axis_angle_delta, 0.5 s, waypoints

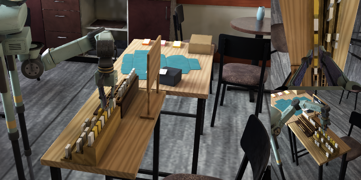R 558 -386 155, 0 0 -100, -91 40 0, 19. Base. Camera 438 -1716 852, 16 89 -43, 98 -18 0

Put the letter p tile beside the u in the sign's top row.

position: 0.0 0.0 -2.6
base: 0.0 0.0 0.0
